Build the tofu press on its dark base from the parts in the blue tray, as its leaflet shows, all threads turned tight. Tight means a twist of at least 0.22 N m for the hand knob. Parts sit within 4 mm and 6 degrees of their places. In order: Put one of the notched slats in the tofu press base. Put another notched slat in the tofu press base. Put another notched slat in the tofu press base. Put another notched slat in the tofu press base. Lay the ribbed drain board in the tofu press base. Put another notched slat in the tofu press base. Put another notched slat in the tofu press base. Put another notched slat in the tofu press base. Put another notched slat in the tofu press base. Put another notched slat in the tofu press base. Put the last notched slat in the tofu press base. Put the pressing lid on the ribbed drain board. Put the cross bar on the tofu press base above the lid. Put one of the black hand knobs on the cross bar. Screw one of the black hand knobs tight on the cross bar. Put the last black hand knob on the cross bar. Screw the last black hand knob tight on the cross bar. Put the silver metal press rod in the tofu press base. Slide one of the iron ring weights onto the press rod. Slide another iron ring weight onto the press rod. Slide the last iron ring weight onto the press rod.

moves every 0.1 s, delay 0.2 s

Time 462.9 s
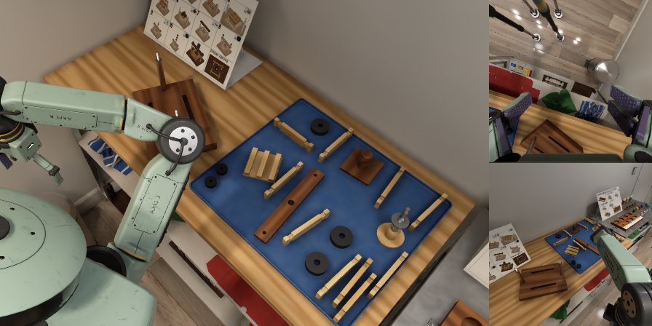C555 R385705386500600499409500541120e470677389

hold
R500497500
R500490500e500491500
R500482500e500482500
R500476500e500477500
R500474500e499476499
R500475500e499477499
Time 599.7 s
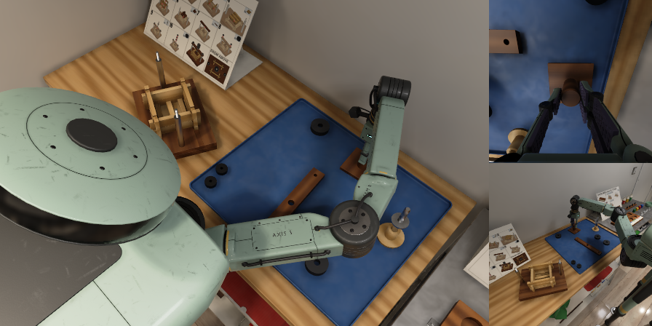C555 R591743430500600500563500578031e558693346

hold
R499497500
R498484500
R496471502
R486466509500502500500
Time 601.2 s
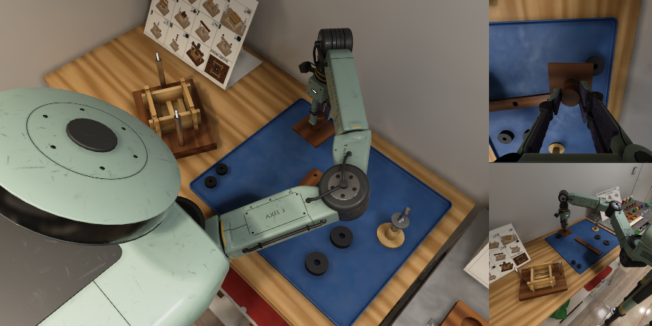C555 R555723448500600499574500568030e553680360

R449489518501506501500
R448489517501506501500
R447488516500506501500
R447488515500506500500
R447488514500506500500
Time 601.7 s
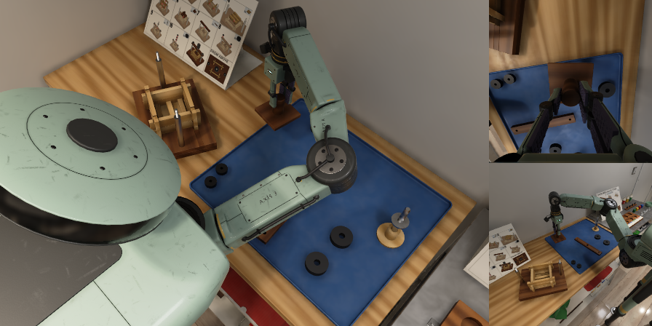C555 R525716459500600500581500558030e547674371

R447488513500505500500
R446488512500506501500
R446489510501506501500
R447490509501506501500e480499526
R446493508501506500500e479505530
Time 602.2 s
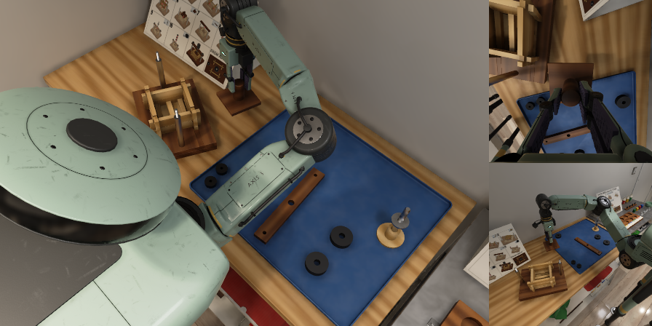C555 R497710466500600499587500549030e537668385

R446497507500506500500e476503529
R445498506500505500500
R445499505500506501500
R446501504500506501500
R451504502500505501500e476508525
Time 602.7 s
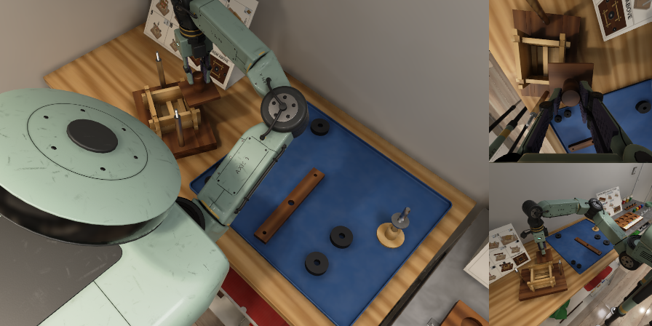C555 R468708469501600499592500540030e525667399

R463511501501503500500e485515521
R478517501501502500500
R491513500
hold
R500500500
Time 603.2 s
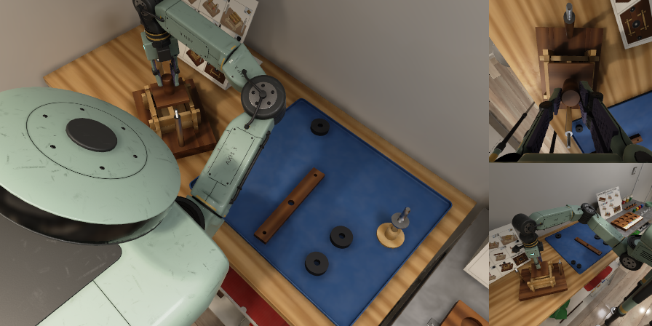C555 R449713470501600500594500533030e514670410

hold
hold
hold
R500499499503500499500
R500499498507500497500
R499500497508500496500e505496494
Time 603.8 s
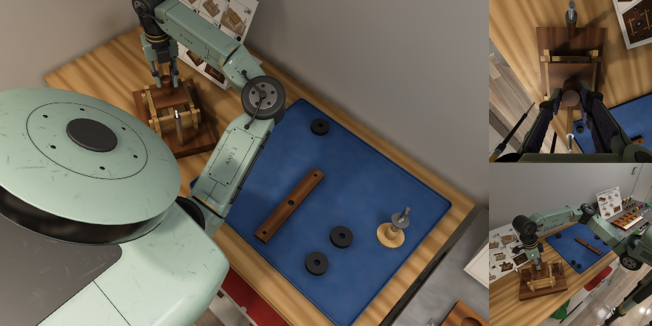C555 R449713470500600500594500533030e514671410

R499502497507500497500e504502498
R500504499e503508502
R500504500501500499500e502510504
R497505499
R495507498
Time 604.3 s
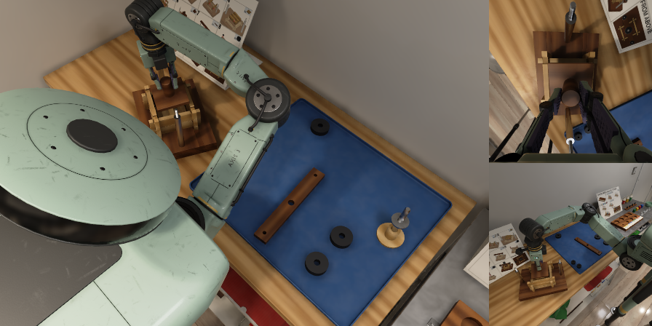C555 R449714469505599511594492532030e516671408

R497509499
R500509500
R503509498
R505508497
R504508498
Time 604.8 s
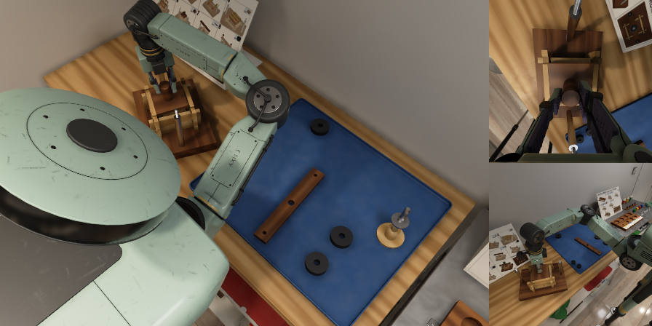C555 R448718469506599510594491533030e516673410

R501509499
R498509501
R496508502
R497509502499500503500
R501511502499500505500
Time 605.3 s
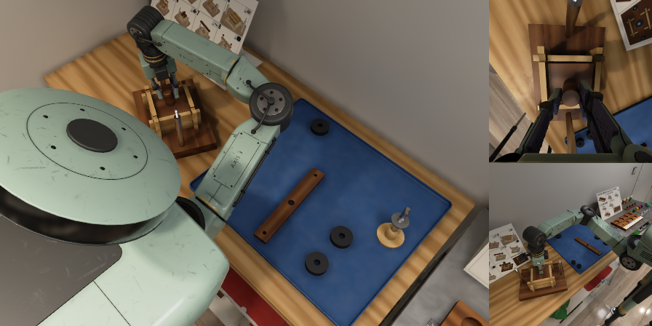C555 R448723468506599511594491532030e518675409

R505511500498500506500
R506510498498500505500
R503508499497500503500
R500506502495500500500
R498505504494500498500
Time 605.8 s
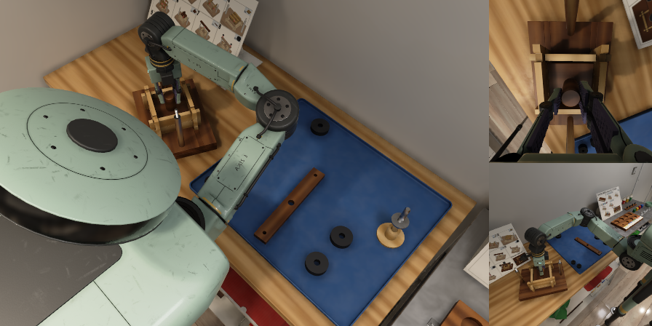C555 R450728468498600508595500533030e522680409

R498504504495500498500e488495507
R499502503497500498500e492494503
R500500501
hold
R501500500
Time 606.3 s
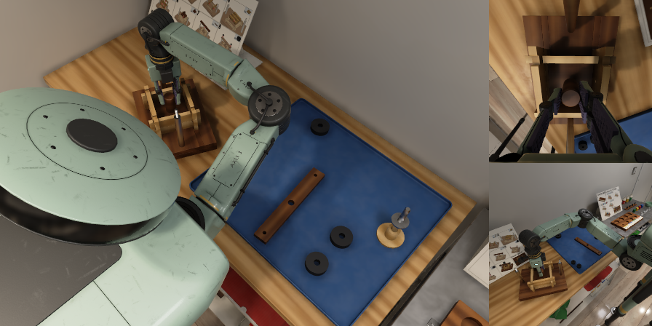C555 R449730470500600500595500533030e518680412

hold
hold
R500500500500500500524
hold
hold
hold
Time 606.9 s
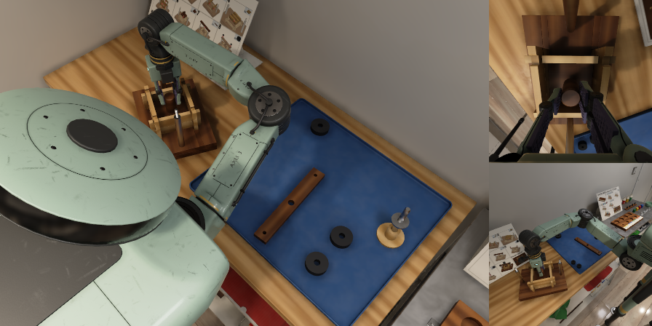C555 R449731470500600500595500533032e518680412

hold
hold
R500491500
R501476500
R507468497500502500500
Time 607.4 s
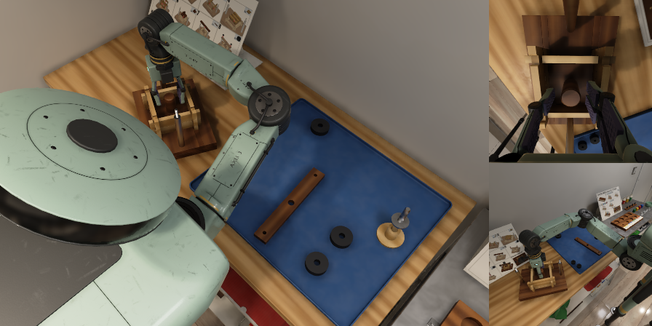C555 R449730470500600500595500533054e518680412

R517469493500505500500
R530481487500508500500
R542491482500511500500
R550499477500514500500
R552504474499515500500
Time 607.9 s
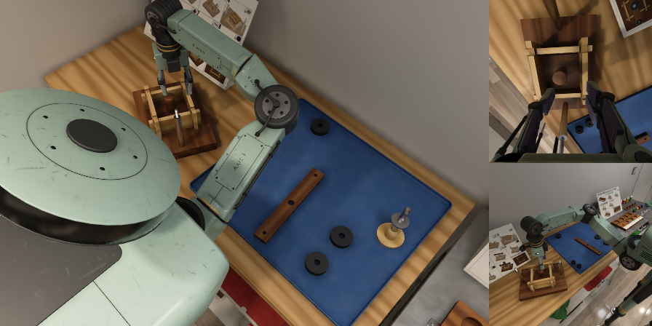C555 R458718466500600500597500525054e521674407

R551507472499515500500
R548509471499514500500
R547512470499514500500
R546515469499514500500
R544516467500514500500e525512454
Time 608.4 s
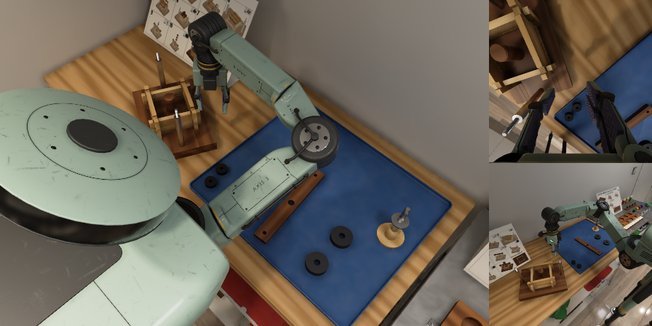C555 R484720452500600500600500498054e540674386

R543516465500514500500
R541516464499514500500
R541517463499514500500
R539517462499514500500
R539517459499514500500
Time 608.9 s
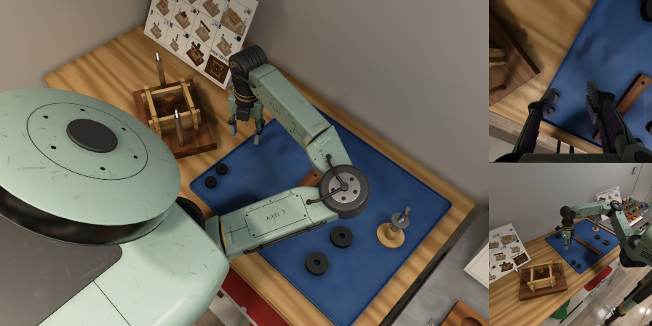C555 R507729434499600500596501473054e553680360

R536516458499514499500
R535516457499514499500
R533516456499514500500
R531516457500513500500e493517446
R526516463500511500500
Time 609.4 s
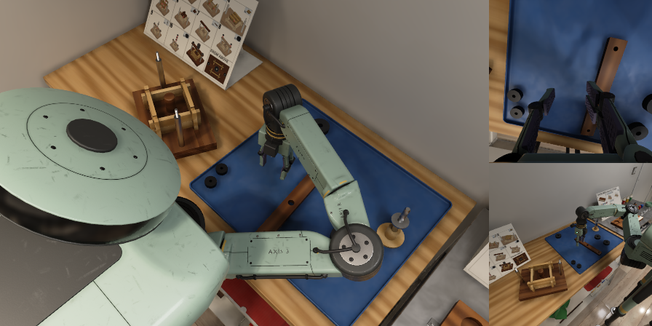C555 R526737413500600500586500450054e556685330

R520517471499509500500
R512513482499506500500
R504507493
hold
R500500500
